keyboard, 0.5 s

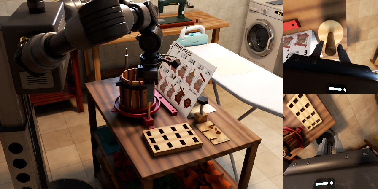R 34 532 917, 0 100 0, -1 0 -100, 25. L 64 741 1761, 0 100 0, 1 0 100, 47. Base. Camera 1681, 0 50 87, 100 -1 0

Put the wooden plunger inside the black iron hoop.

L> x47
